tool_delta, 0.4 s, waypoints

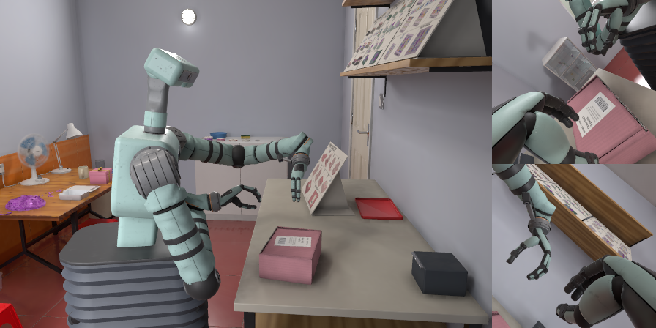R 25 376 1205, 87 50 6, 50 -87 3, 16, tips 13 25 104, 18 54 105, 3 53 105. L 166 385 1295, -2 100 -9, 16 9 98, 48, tips 13 -9 105, 18 -69 105, 3 -70 106. Base. Camera 573, 0 20 98, 100 2 0

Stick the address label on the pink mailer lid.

R500500500500501500501t500500500i500500500m500500500 L500498501500500500501t500501500i500500500m499500500 B500500500
